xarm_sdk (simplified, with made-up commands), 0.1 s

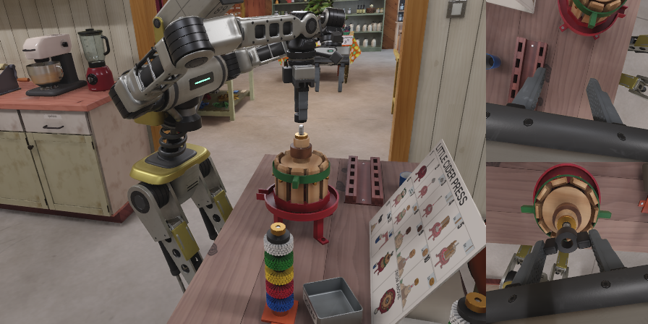R 434 -21 1106, -1 0 -100, 53 -85 0, 59. L 422 224 1108, 9 -37 -93, -97 -24 0, 58. Base. Camera 802 -896 1394, -49 77 -41, 86 51 -6
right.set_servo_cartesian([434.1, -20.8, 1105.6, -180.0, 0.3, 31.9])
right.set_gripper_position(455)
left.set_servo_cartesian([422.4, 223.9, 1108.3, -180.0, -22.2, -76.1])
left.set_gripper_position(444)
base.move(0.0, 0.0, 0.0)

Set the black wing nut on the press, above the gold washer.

right.set_servo_cartesian([434.1, -20.8, 1101.6, -180.0, 0.3, 31.9])
right.set_gripper_position(380)
left.set_servo_cartesian([422.3, 223.9, 1108.2, -180.0, -22.2, -76.1])
base.move(-0.1, 0.0, 0.0)
